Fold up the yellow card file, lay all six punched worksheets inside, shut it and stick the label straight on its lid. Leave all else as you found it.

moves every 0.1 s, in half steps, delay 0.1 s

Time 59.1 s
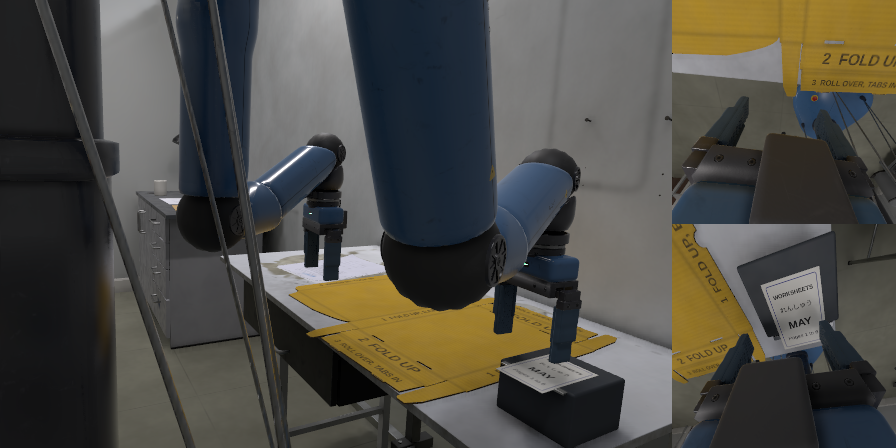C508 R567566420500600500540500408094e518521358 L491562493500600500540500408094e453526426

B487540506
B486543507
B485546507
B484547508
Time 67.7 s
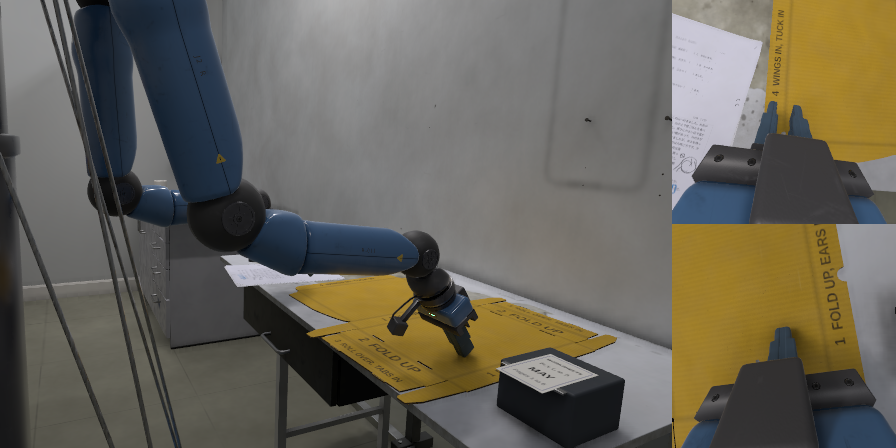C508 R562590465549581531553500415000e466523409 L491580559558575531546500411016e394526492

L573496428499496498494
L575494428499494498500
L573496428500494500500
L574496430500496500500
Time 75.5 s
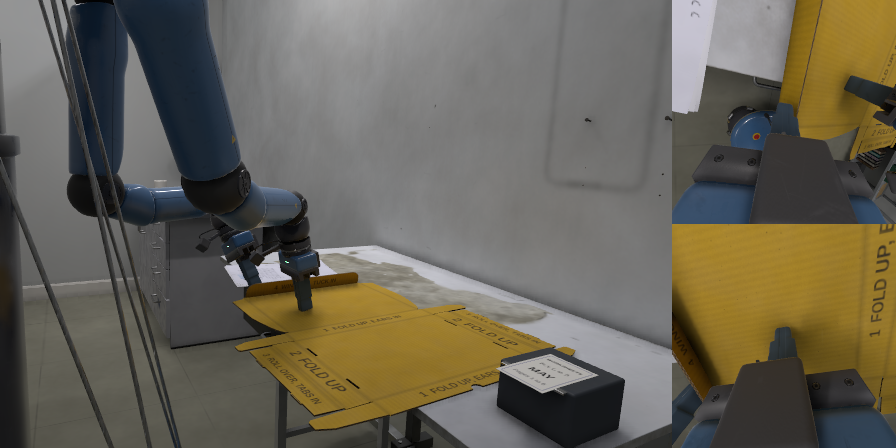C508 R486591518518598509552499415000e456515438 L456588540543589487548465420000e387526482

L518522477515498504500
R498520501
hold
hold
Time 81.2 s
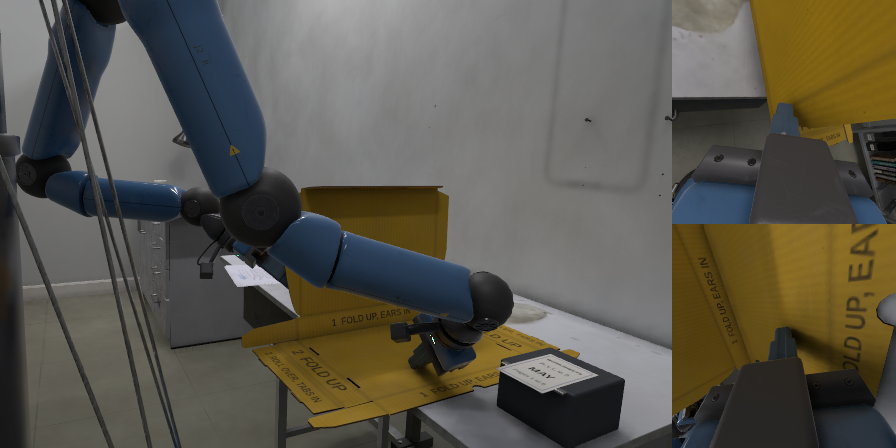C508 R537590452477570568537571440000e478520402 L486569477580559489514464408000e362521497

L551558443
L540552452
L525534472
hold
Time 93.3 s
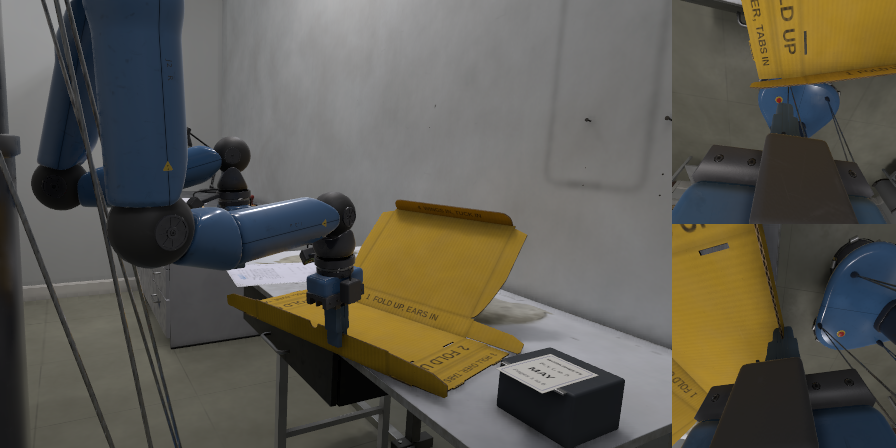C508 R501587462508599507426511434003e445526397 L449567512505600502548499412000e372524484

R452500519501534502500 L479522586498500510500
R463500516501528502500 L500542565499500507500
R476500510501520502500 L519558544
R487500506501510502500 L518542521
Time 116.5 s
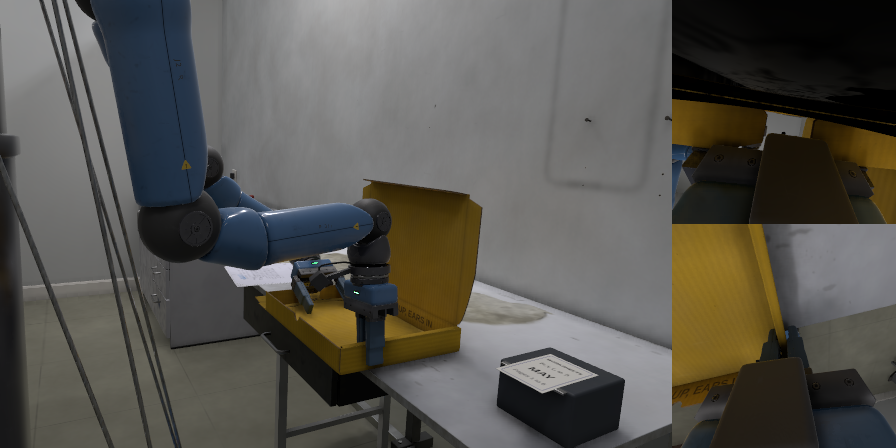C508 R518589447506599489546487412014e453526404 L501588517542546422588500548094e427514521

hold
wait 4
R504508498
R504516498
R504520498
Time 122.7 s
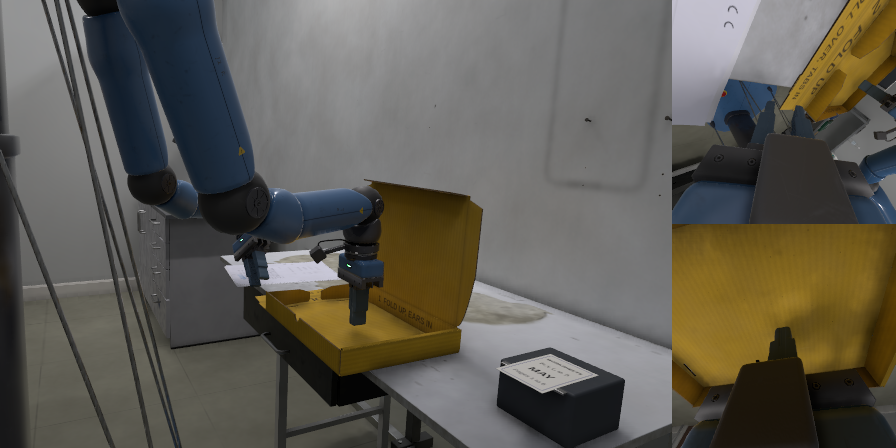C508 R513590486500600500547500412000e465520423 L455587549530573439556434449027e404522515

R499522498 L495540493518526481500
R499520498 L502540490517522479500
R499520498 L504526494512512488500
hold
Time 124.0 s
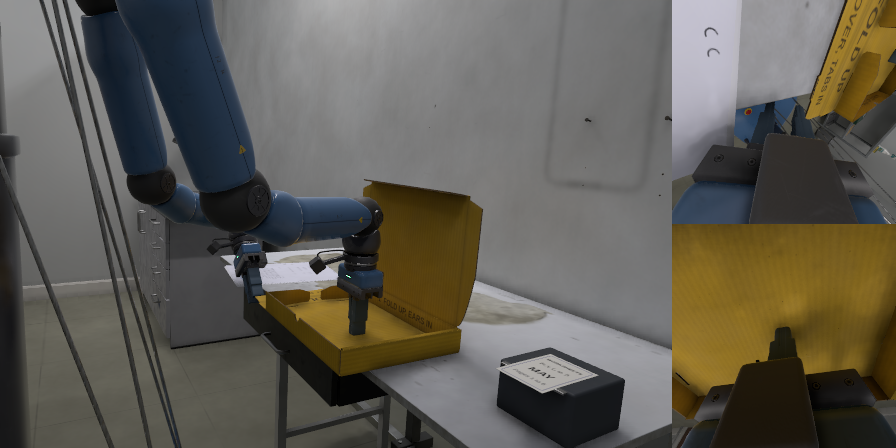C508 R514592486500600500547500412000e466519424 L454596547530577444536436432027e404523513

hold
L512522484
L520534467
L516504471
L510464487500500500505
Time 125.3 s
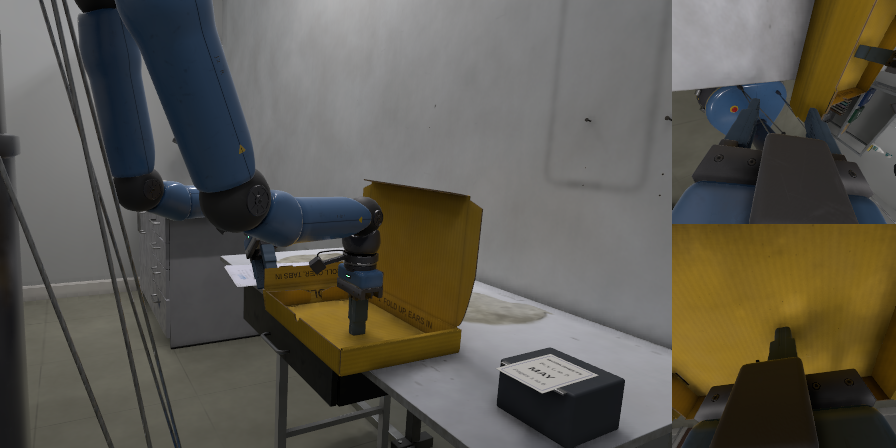C508 R514592486500600500547500412000e466519424 L465579533530577443535436432066e402525503

L548504481
L538510481498500501489
L528512479
L524514474500498500476
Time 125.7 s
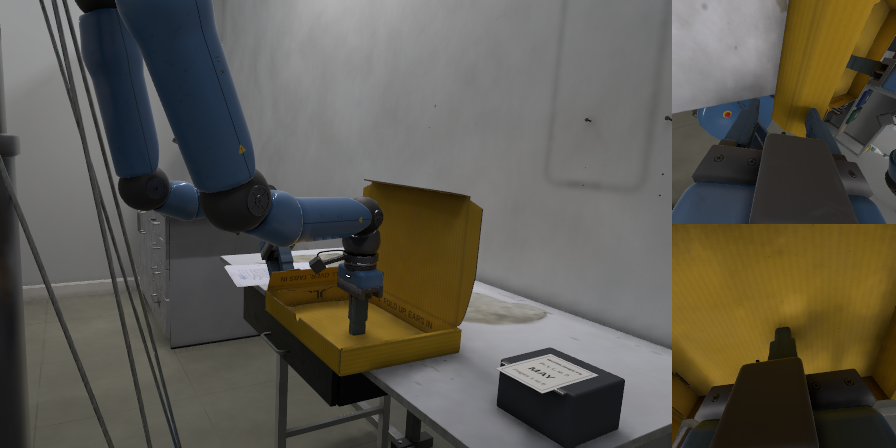C508 R514592486501600500547500412000e466519424 L474580528529576442535435432063e404525504

L519518474
L513520479503498503492
L512518484509498505500
L509518490516500511497
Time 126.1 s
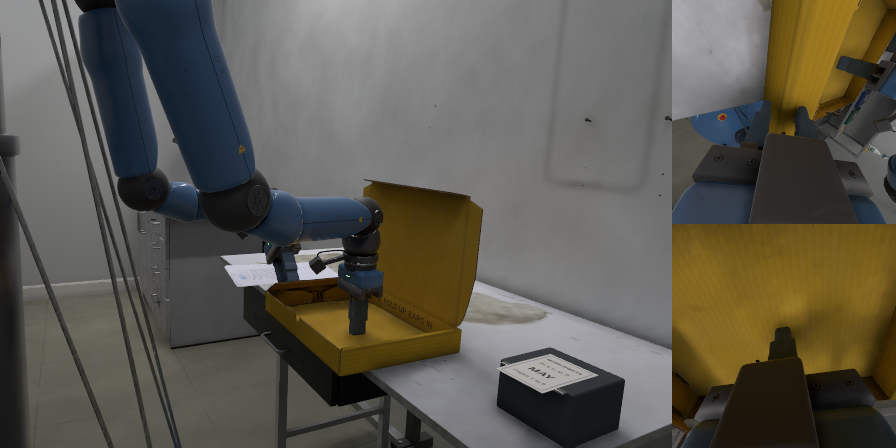C508 R514592486501600500547500412000e466519424 L477581524530577444535436432034e403525501

L508520492523500514500
L505526496529500516500
L501526497532500519500
L500524500534498518500
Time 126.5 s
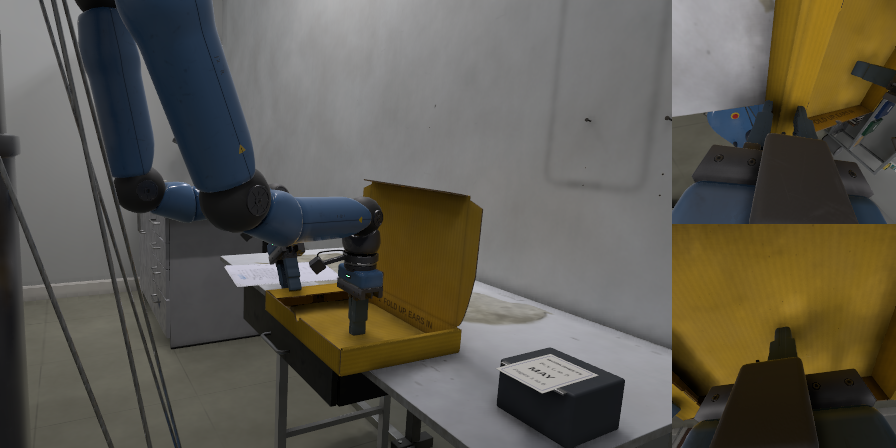C508 R514592486500600500547500412000e466519424 L478584523522588458541453422032e403525498

L499522503534498518500
L498524505533500520500
L498524505533500520500
L498522505534500518500
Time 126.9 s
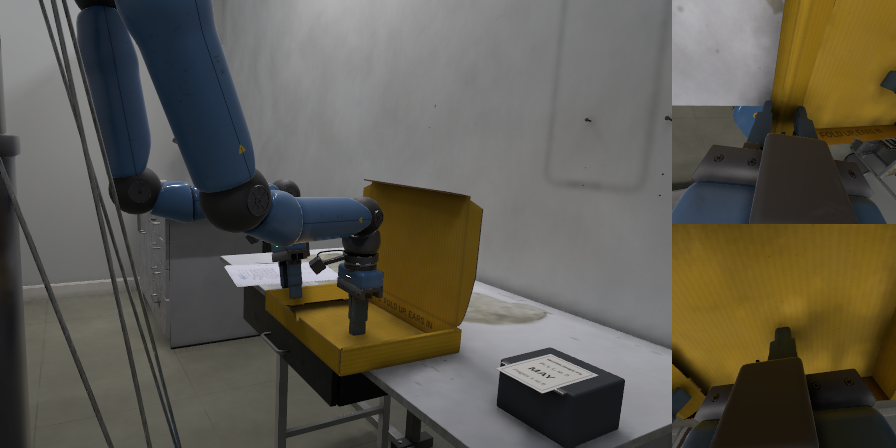C508 R514592486500600500547500412000e466519424 L478587522510598481546479414032e403526496

L498522505528500514500
L498522505520500511487
L497514508512500508500
L495508509507500506476
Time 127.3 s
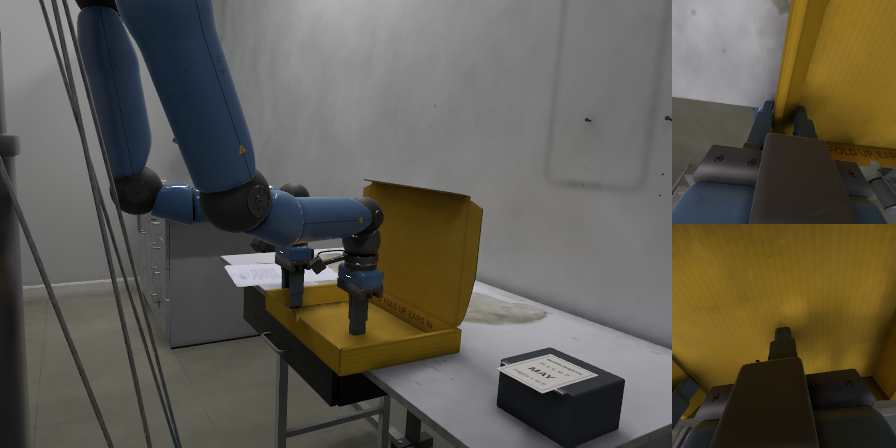C508 R514592486500600500547500412000e466519424 L478590522501600499547498412032e403526495

L496504511506500504500
L495502509507500506500
L496500511515500509500
L496498511521500513500
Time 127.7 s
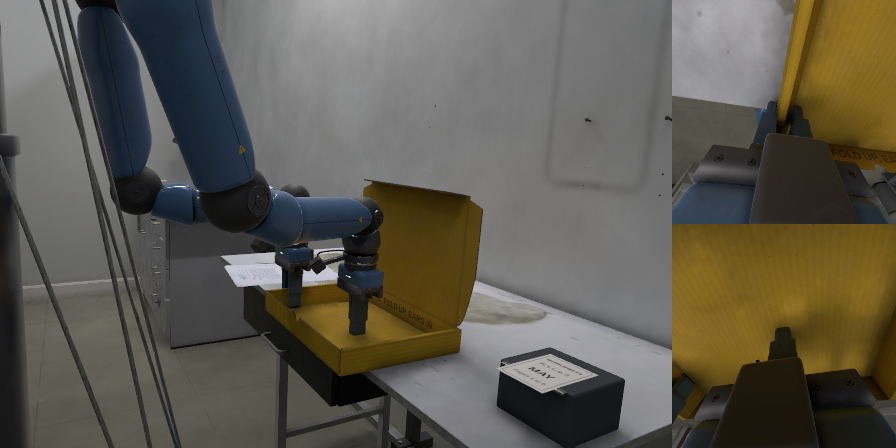C508 R514592486500600500547500412000e466519424 L478589524500600500547500412019e403526495

L497496508523500514500
L498492505521500513500
L500492504515500509500
R499522498
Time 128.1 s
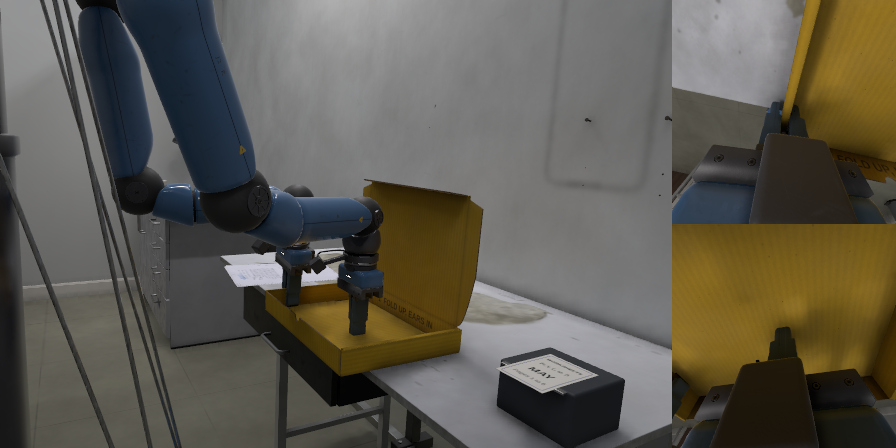C508 R514591486500600500547500412000e466520424 L477589525495599511547512412014e404526495

hold
hold
L500504504
L499514503
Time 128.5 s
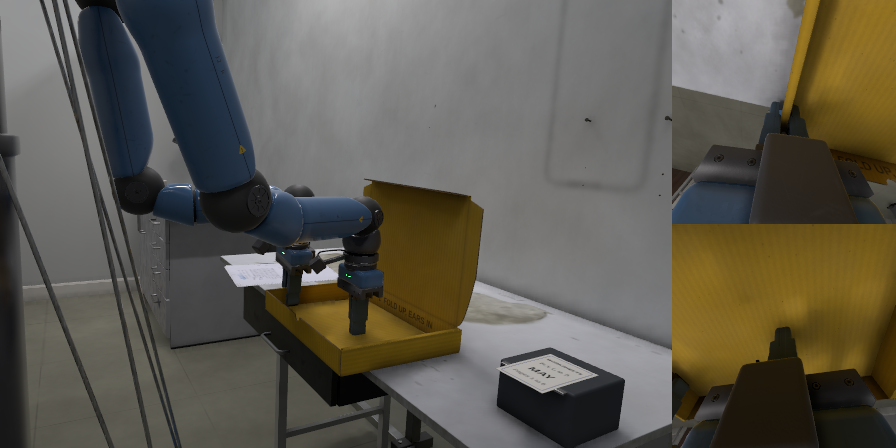C508 R514592486500600500547500412000e466519424 L477589525495599511547513412014e404525495

L499520503506500504500
L499526503506500504510
L499518503506500504505
L499510503
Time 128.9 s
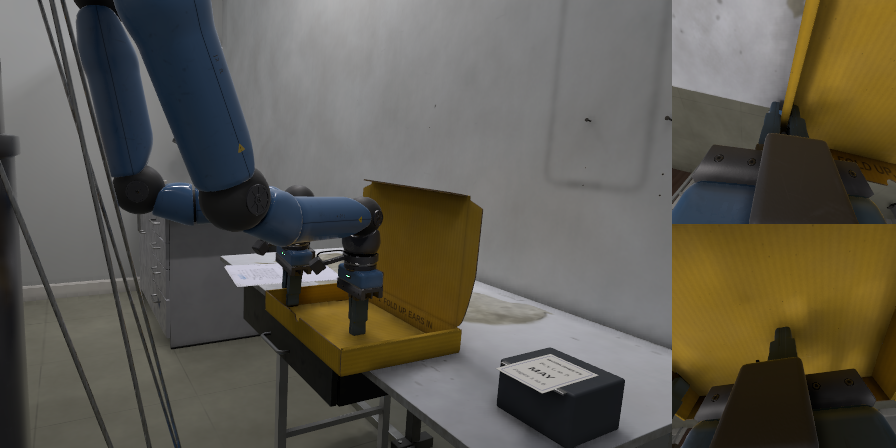C508 R514592486501600500547500412000e466519424 L477589525494599512546513412017e405525495

L500508504
L503498503503500501500
L504492500495500498500
L504486498486500493500
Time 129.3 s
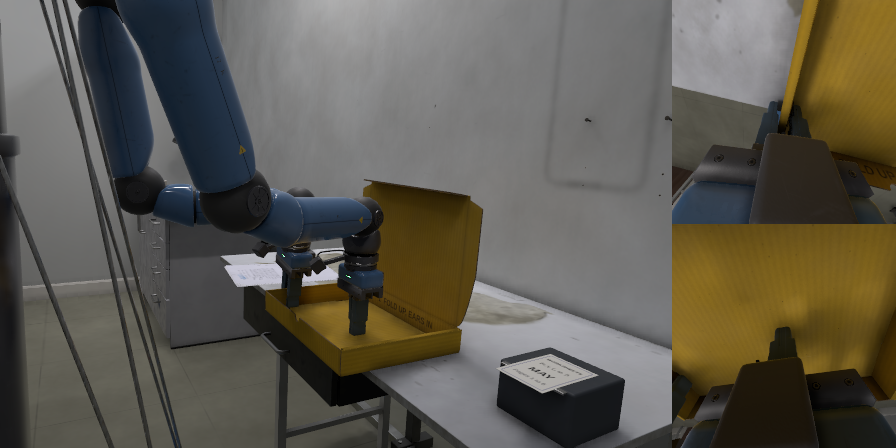C508 R514592486500600500547500412000e466519424 L477589525494599511546513412019e405525495

L504484498483500490500
L504486498483502492500
L504492498489500496500
L504498500
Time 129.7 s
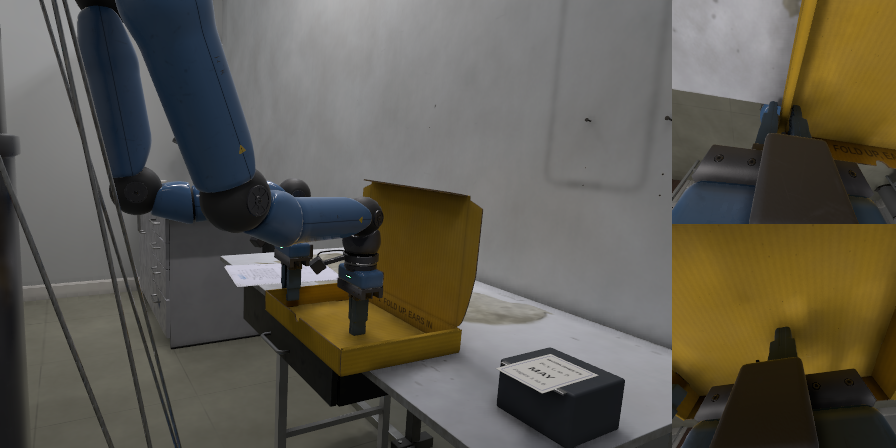C508 R514592486500600500547500412000e466519424 L477586524500600500547500412019e403526495

hold
L503502501500500500489
L503502501
hold
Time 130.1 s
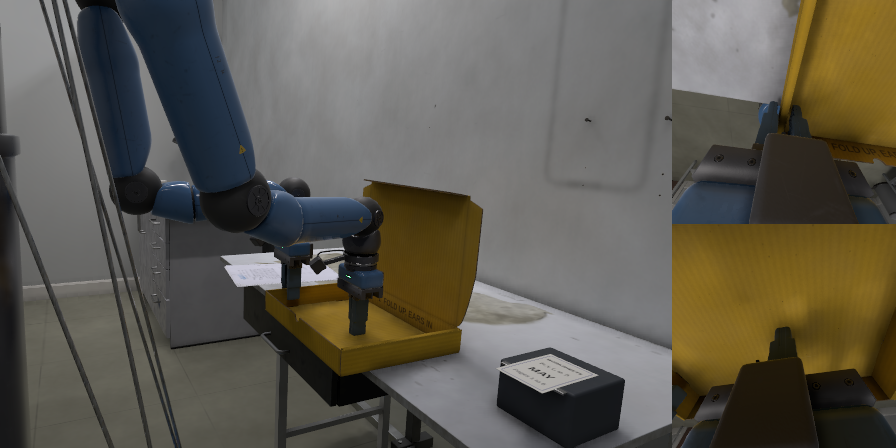C508 R514592486500600500547500412000e466519424 L477586524500600500547500412015e403526495

hold
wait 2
L503504501
L503512501
L503522501
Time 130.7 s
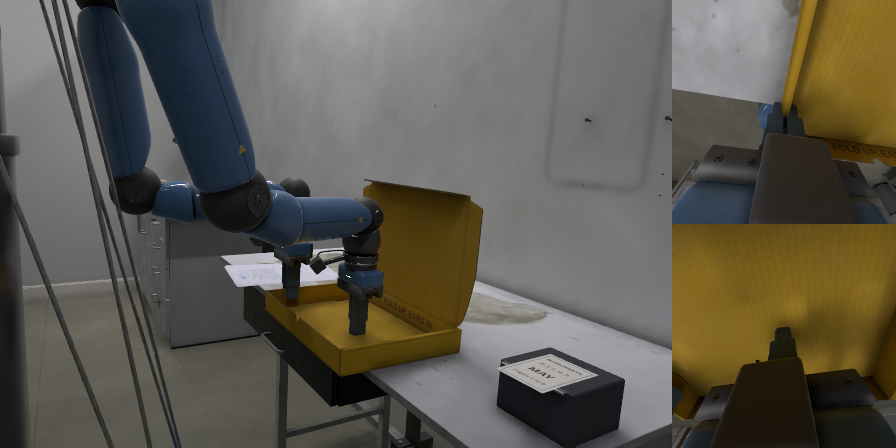C508 R514592486500600500547500412000e466519424 L477586524500600500547500412009e403526495

L503530501
L503536501
L500534500
L500532500
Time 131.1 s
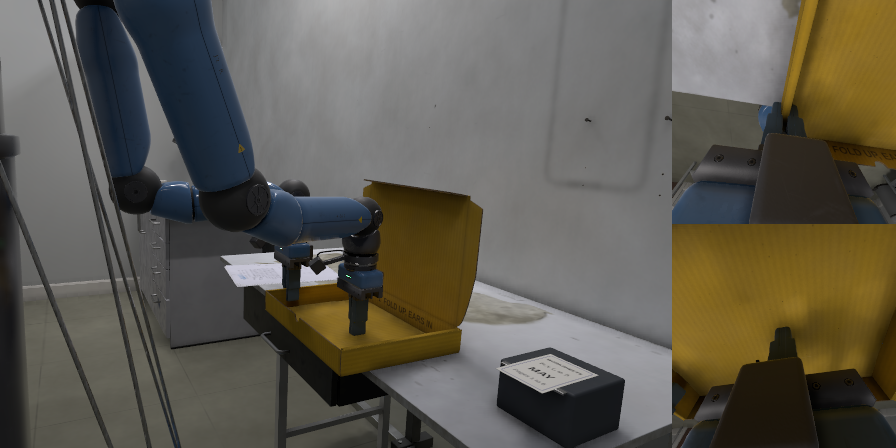C508 R514592486501600501547500412000e466519424 L477587524501600501547501412010e403525495

hold
hold
R499474498 L500524500496500502506
R502432495501500502500 L500516500496500502516
R522418481510496498500 L500506500
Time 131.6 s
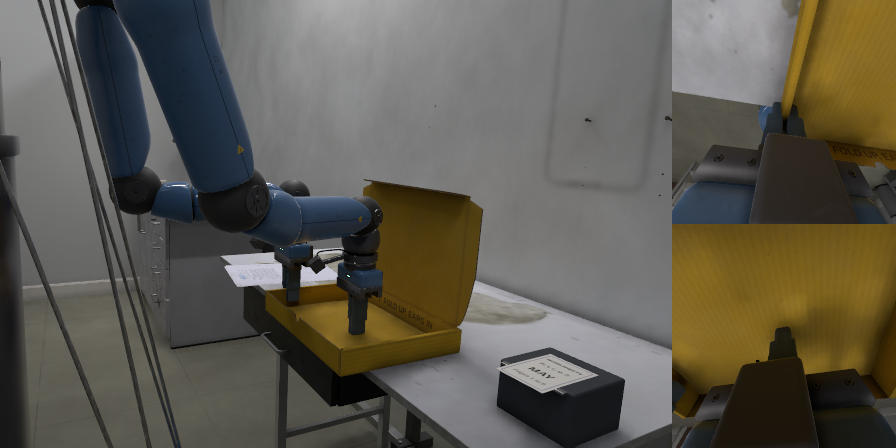C508 R513587486500600501547500412000e465520422 L477587524501600500547500412010e403526495

R538430457518492492500 L501494502498500501517
R546436445522490490500 L498456505
R547436442523488492500 L491426508500496496504
R547440442522488490500 L476442526497486488500
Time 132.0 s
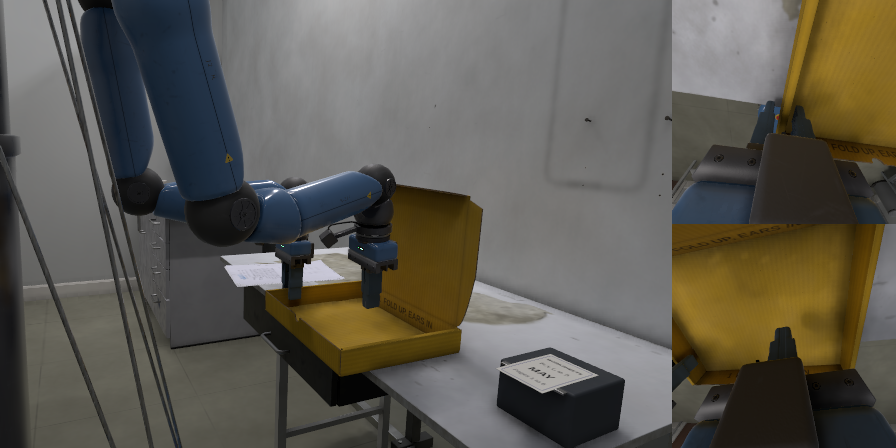C508 R522572477504599514552510415000e462523412 L477581525501600499547499412031e402526495

R549446442522490490514 L464472547492476482505
R553452442521488489500 L459488555490472478500
R554458439521488489527 L458492558491472475504
R558462438521488489500 L458490558491472475500
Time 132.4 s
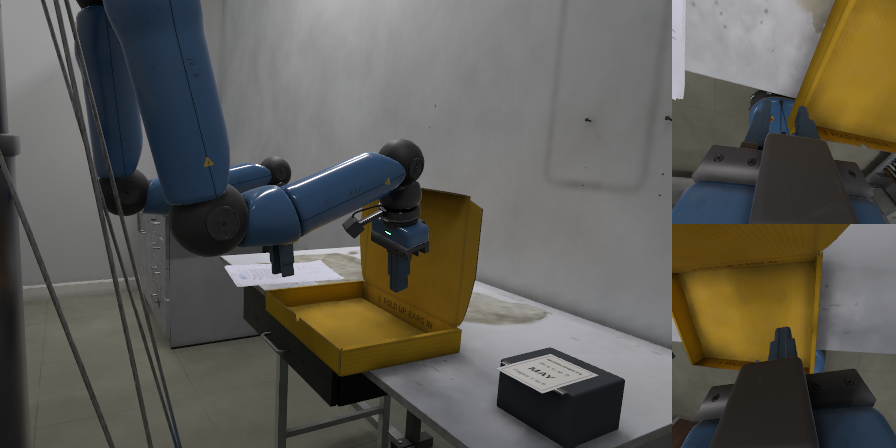C508 R533560464510594532561520423000e460524405 L469575535516599495561486422040e394526492

R557466436520488487540 L459488555492472477505
R559466435520488487500 L459490555492472477500
R553468442519490487500 L460490557492472477505
R533480466512494493500 L460490557493472479500
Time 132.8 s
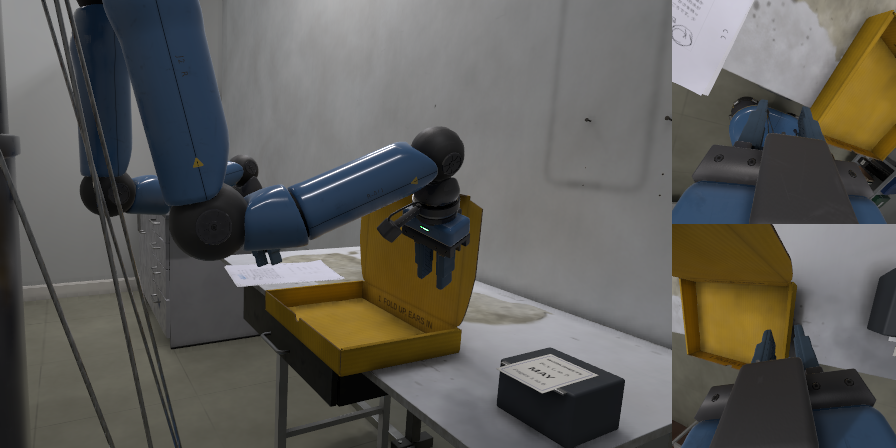C508 R546552450515586548570526433040e464524401 L460572548535593494572469438050e391526488

R510494489 L458488558493472479504
R500500500 L458488558492472477500
L458490558492472477505
L460490557492472477500
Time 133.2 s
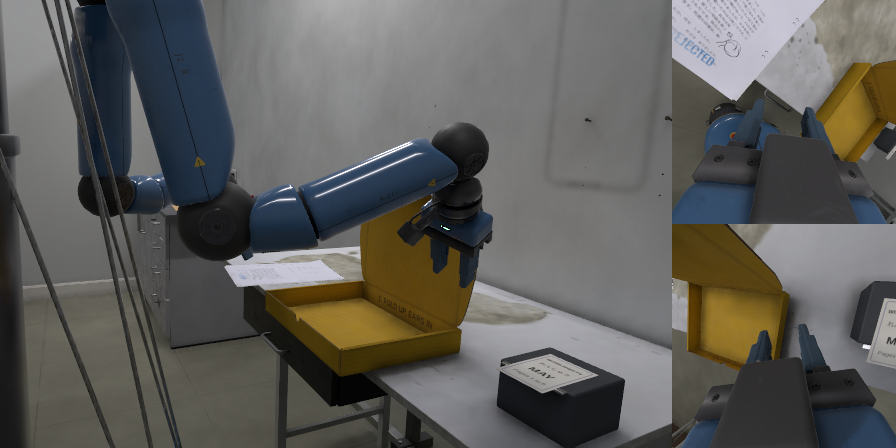C508 R549550447516584552571526435040e465524401 L451569561552585498576452457059e392526488

L462490554492472477503
L466494548492472477500
L468502540492472477500
L468508536492472477500
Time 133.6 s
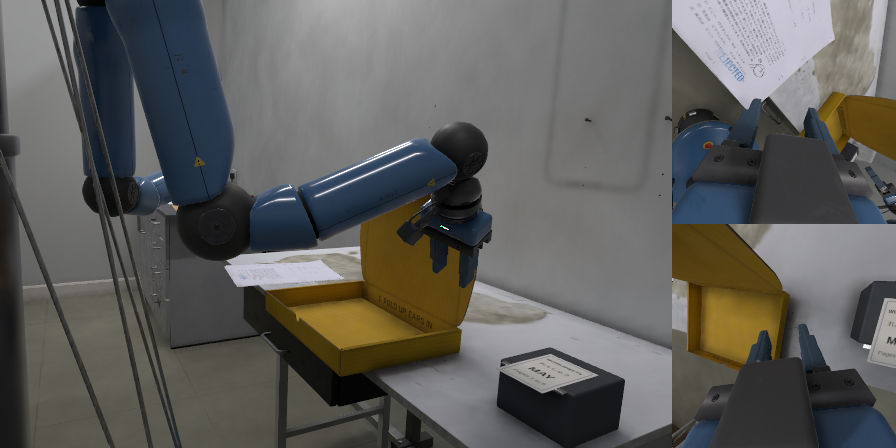C508 R549550447516584551571526435040e464524401 L443568572567574505573436477062e393526490

L469514533490472478500
L470522531490472478500
L469526529492472477500
L472526525492472477500
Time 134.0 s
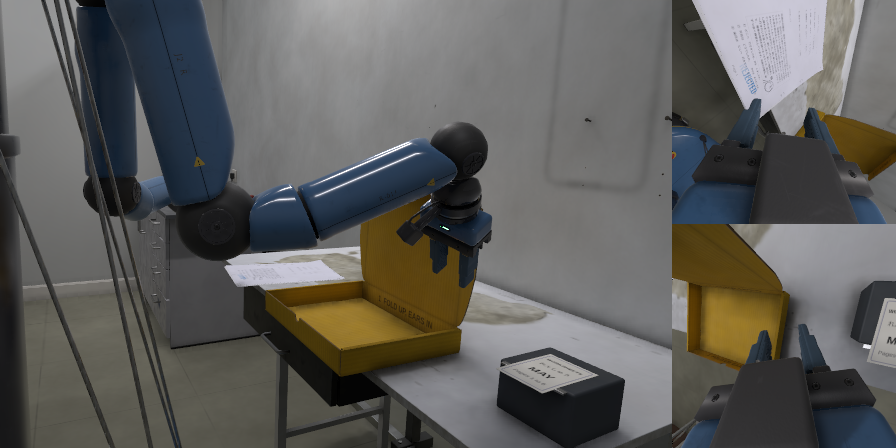C508 R549550447516584551571526435040e464524401 L436572579577562516564423497062e393526491

L473526523492472477500
L472526521492472477500
L474524520493474479500
L483514512494484487500
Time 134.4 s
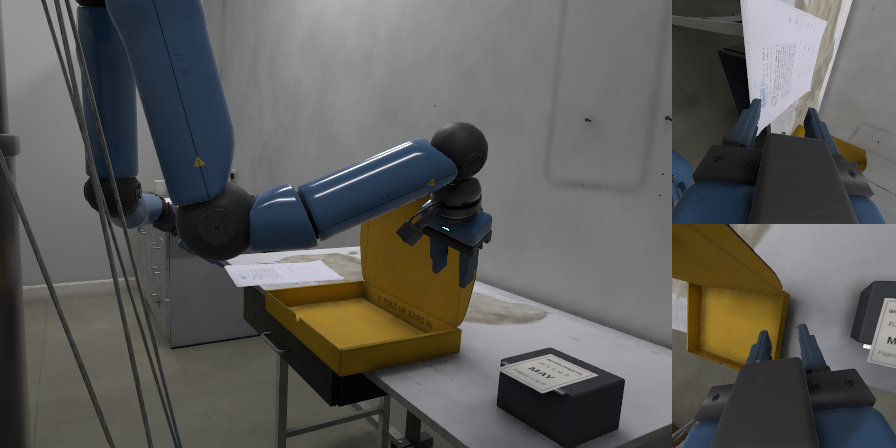C508 R549550447516584551571526435040e464524401 L429577585582549529547413514062e393526492

L495504504498494496500
L500500500
hold
hold
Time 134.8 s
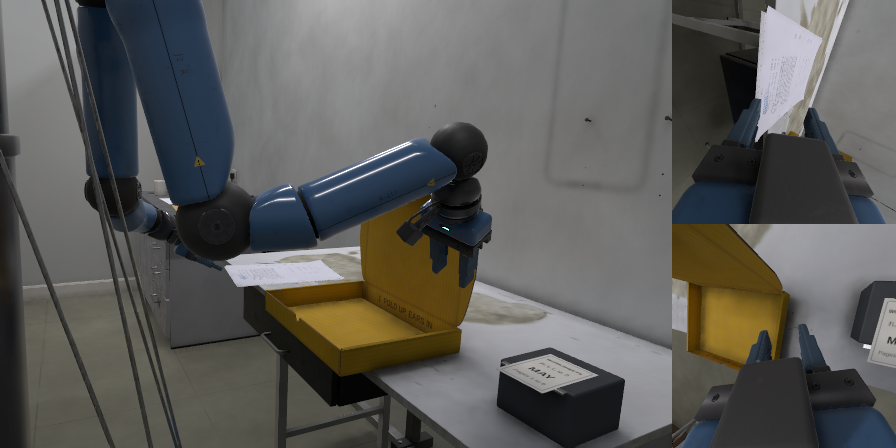C508 R549550447516584551571526435040e464524401 L428578586582547533543412518062e393526491

hold
R497498499 L499500498
hold
hold
hold
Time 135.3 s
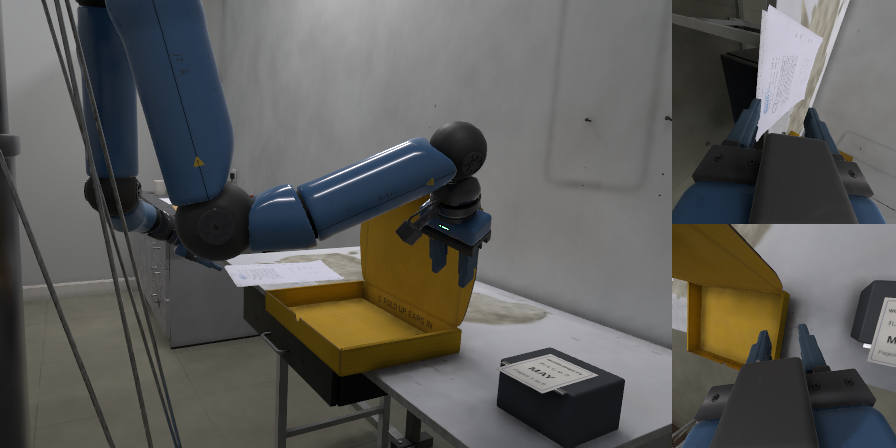C508 R548550447516584551571526435040e464524401 L428578585582547533544412517062e393526491

L500532500
L501562502500502500500
L509560505
L519542509500500500496
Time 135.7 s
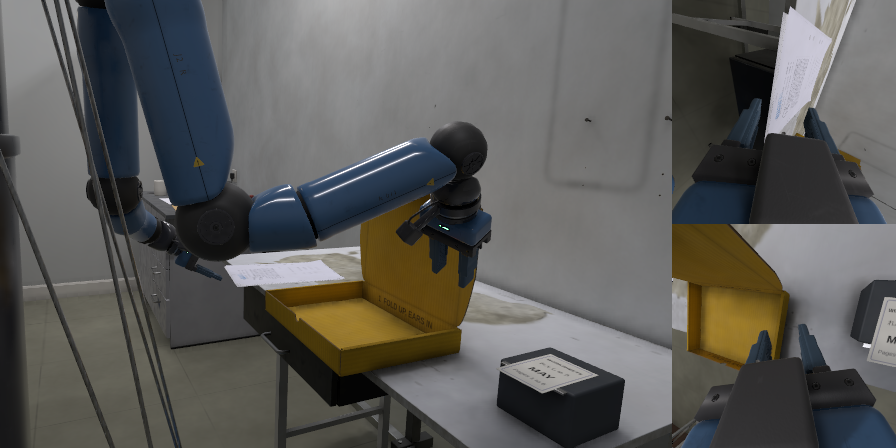C508 R548550447516584551571526435040e464524401 L429588586582547532543412517062e392526496

L532522512
L538506516
R499500498 L526500508
L510498502
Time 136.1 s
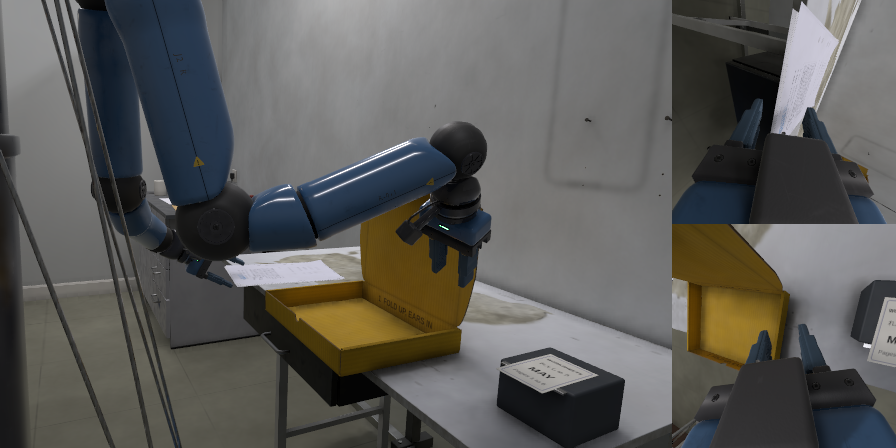C508 R548550447516584551571526435040e464524401 L435591589582547532544412517058e392526500

hold
L498500501500500500481
hold
hold
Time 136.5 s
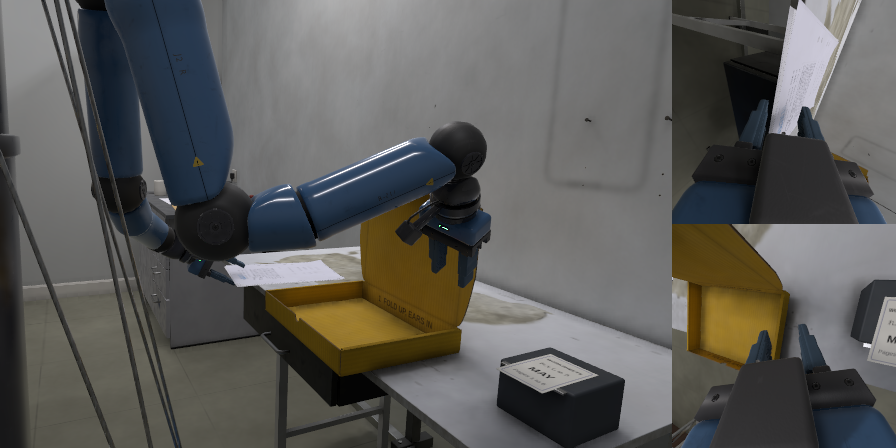C508 R548550446516584551571526435040e464524401 L435591589582547532544412517039e392526500

hold
L500498500500500500480
hold
hold
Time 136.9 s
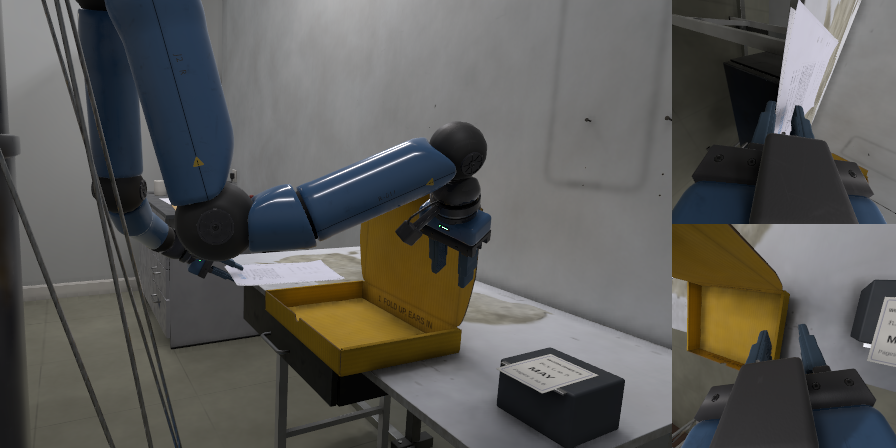C508 R548550446516584551571526435040e464524401 L435591589582547532544412517019e392526499

hold
L500500500500500500481
hold
hold
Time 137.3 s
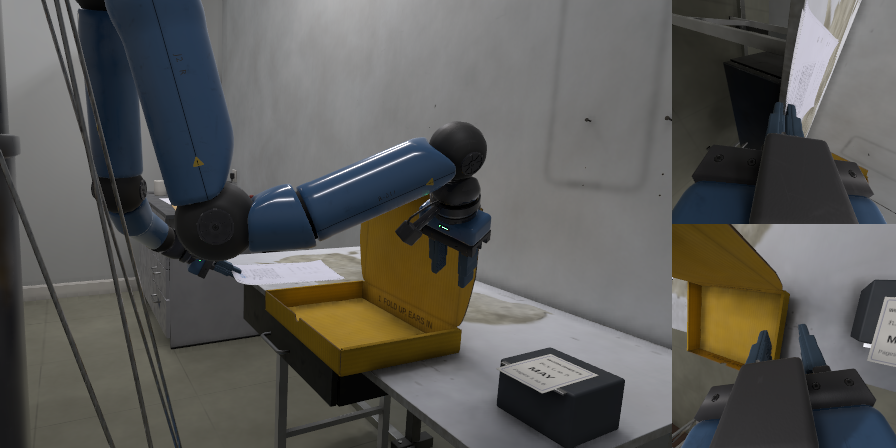C508 R548550446516584551571526435040e464524401 L435591589583546532543411517003e392526500

hold
L500504500
L500498500
L502486499
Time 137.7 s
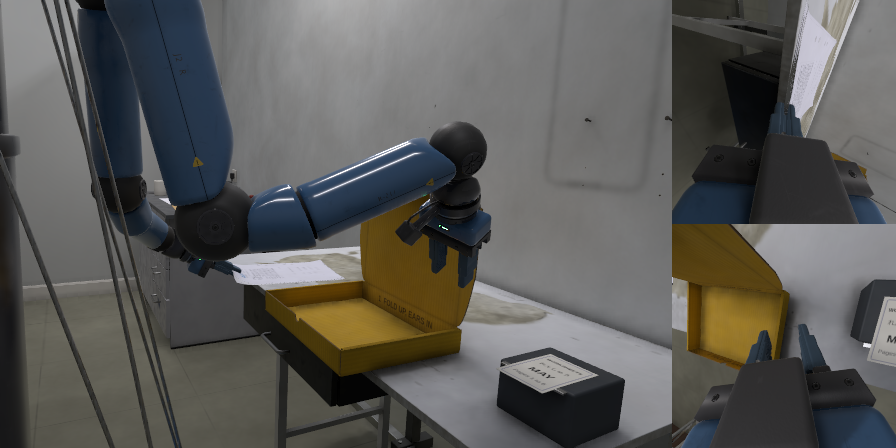C508 R548550446516584551571526435040e464524401 L435590589583546532543411517003e392526499

L512458503501500497500
L520428506503500492500
L523414507505500487500
L524408509505500487500
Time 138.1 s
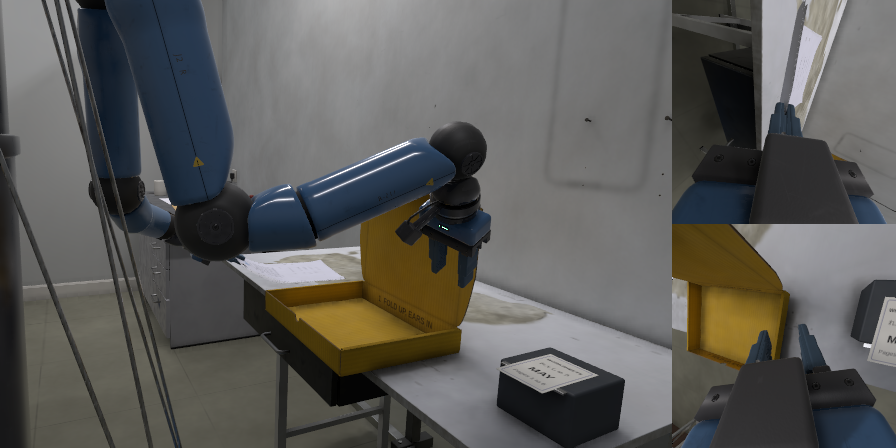C508 R548550447516584551571526435040e464524401 L439577590584542533539409515003e393526495

L526408510505502487500
L525414511505502487500
L514448507
L504482500
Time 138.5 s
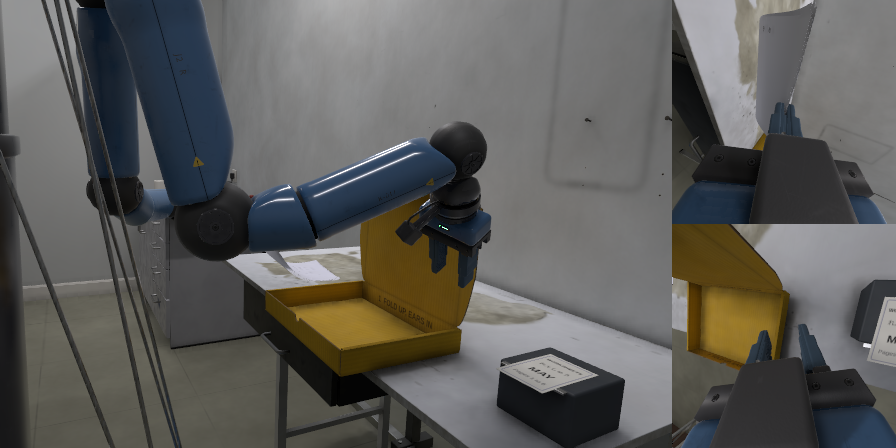C508 R548550447516584551571526435040e464524401 L444560592588535534532406513003e393526493

hold
hold
hold
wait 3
L516454497503510492500
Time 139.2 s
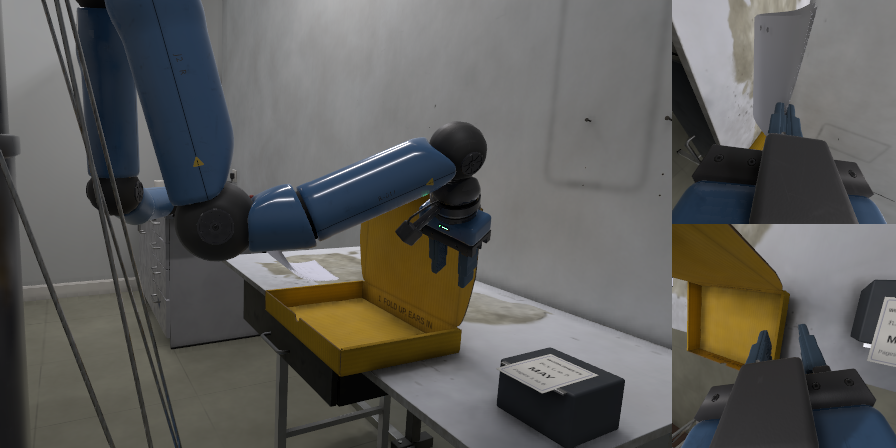C508 R548550447516584551571526435040e464524401 L444560592588534534532406512003e393526493

L531408495504520485500
L534400492505524482500
L532410484505526481500
L528420470502530484500
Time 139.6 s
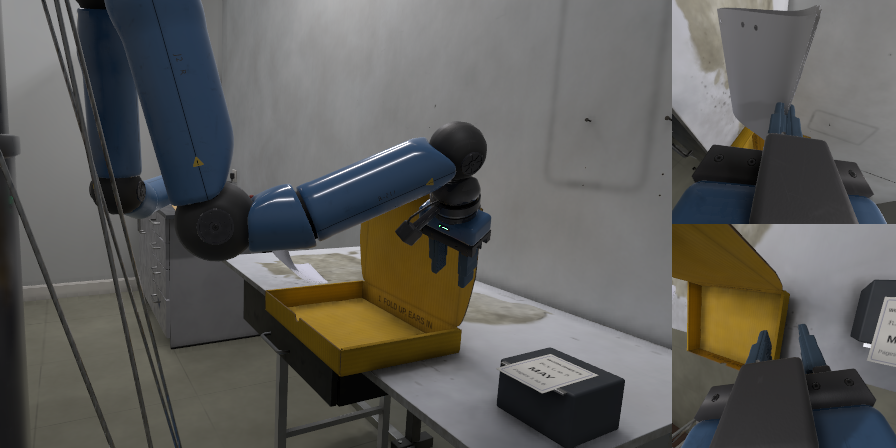C508 R548550446516584551571526435040e464524401 L450542590595524522523403505003e393526499

L525428456500534485500
L522434446500536485500
L522442436501538487500
L526450430501538487500
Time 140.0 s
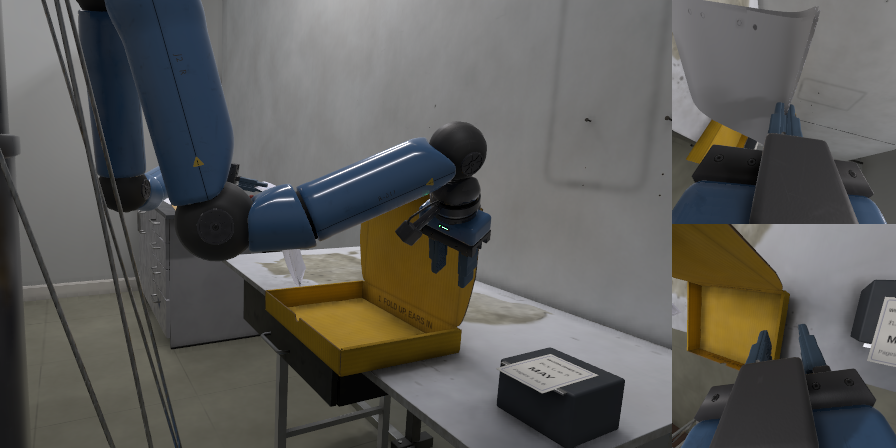C508 R548550447516584551571526435040e464524401 L456527580599513496513401500003e394526503

L531458427499536487500
L536468423500534491500
L541476419502534495500
L546480410503534497500
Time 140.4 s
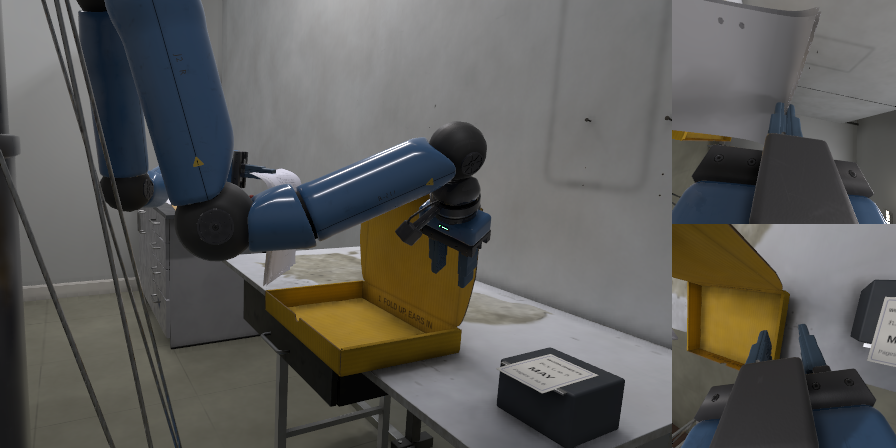C508 R548550447516584551571526435040e464524401 L463518563595506470506400497003e395526503

L550480406503534497500
L553482402503536497500
L553482402503536497500
L554484404503534497500
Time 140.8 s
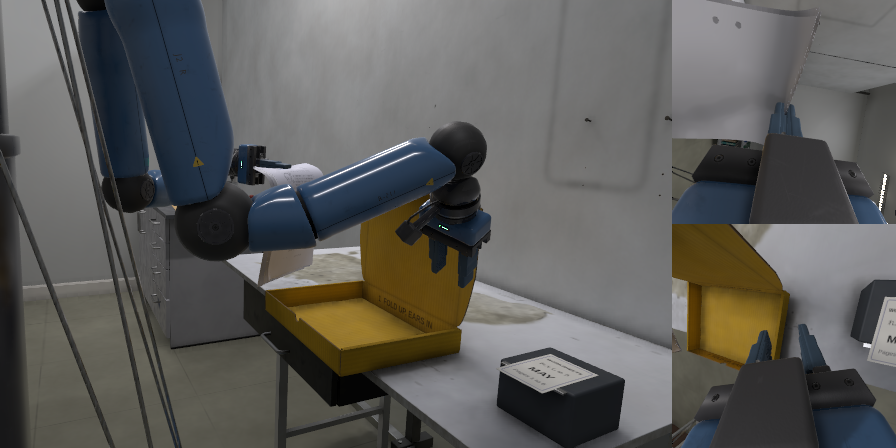C508 R548550446516584551571526435040e464524401 L474514542584505446503400494003e397526501

L554484404505532496500
L552488405503530497500
L553492407504526498500
L556498408504520498500
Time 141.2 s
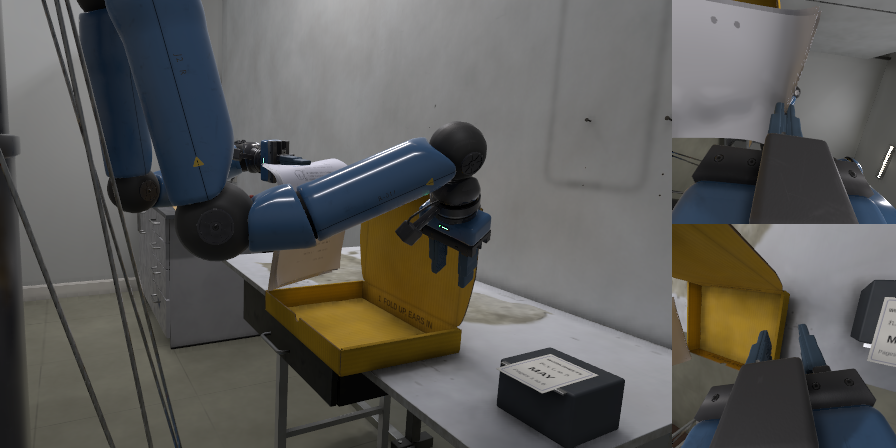C508 R548550447516584551571526435040e464524401 L486511521568505427499400492003e400526501

L558500407502514499500
L556502408502512499500
L556504408504514498500
L556504408504514498500
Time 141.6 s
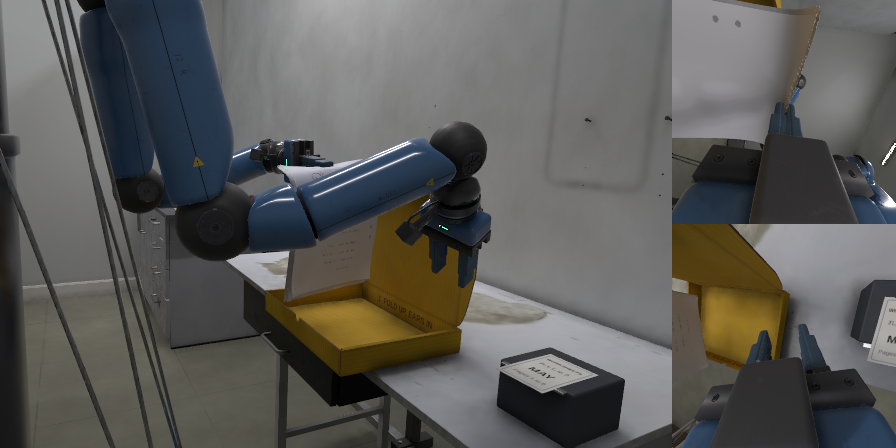C508 R548550446516584551571526435040e464524401 L499511500559507419497401490003e404525499

L556504410502514499500
L557508412503512501500
L555518417504512500500
L543546444507506506500
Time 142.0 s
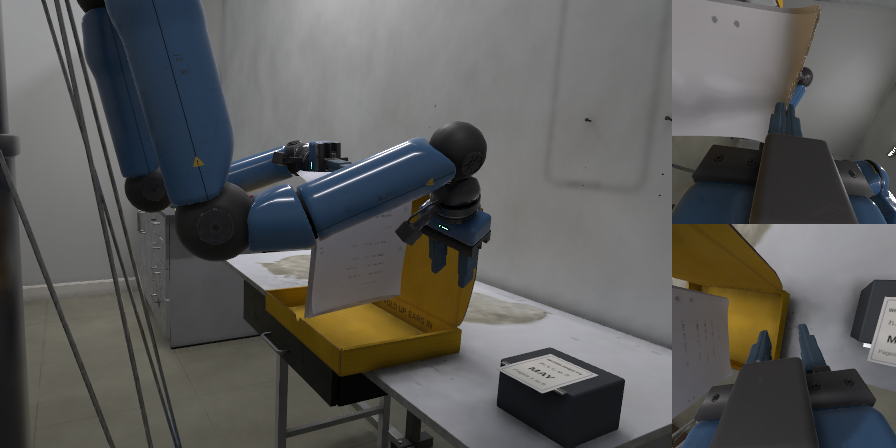C508 R548550447516584551571526435040e464524401 L511513479549508413496401488003e411524499

L528574479512500512500
L506580528516498517500
L486570567520498522500
L475564587523498523500
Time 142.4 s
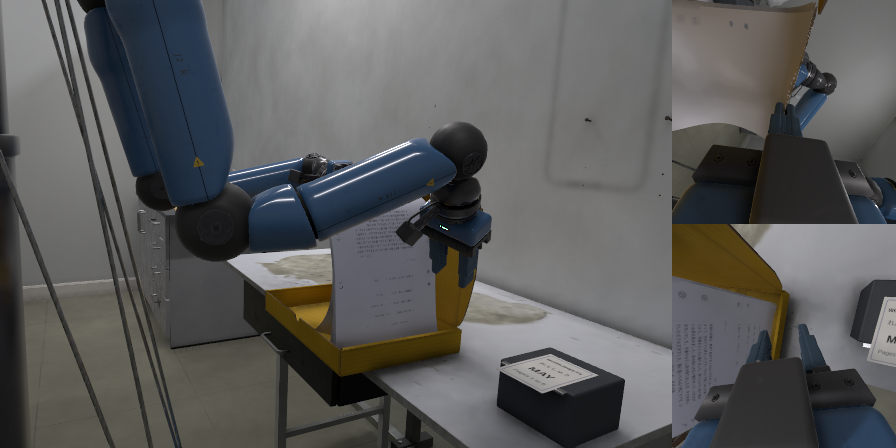C508 R548550446516584551571526435040e464524401 L515528479546521414505402479003e414523500

L470566590524498520500
L469574584526498519500
L470578576527500517500
L472584571526500515500
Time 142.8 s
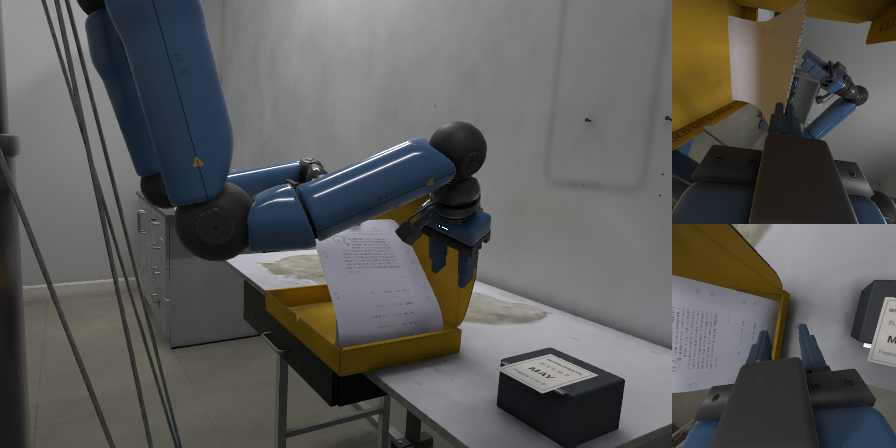C508 R548550447516584551571526435040e464524401 L508543498542543420520410462003e415523505

L472590565526500515500
L473596558526500515500
L475598552525500513500
L479594542522500510500
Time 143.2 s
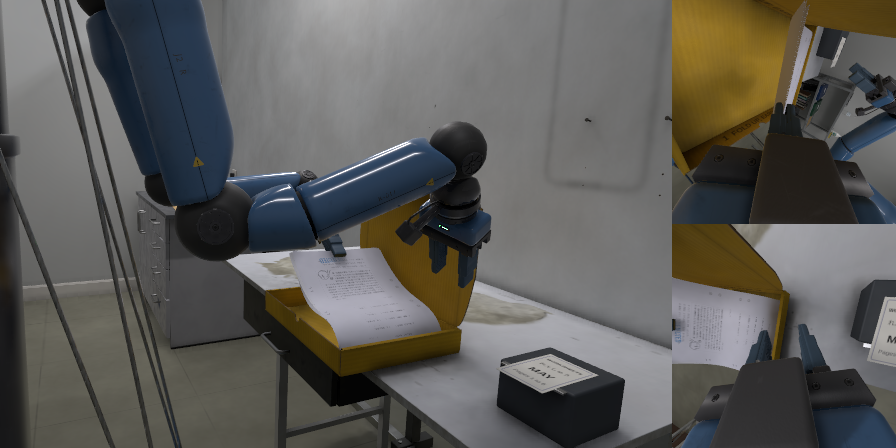C508 R548550447516584551571526435040e464524401 L502564512537561430529421446003e415522507

L482588534519500509500
L486580528513500505500
L489566520
L493538510
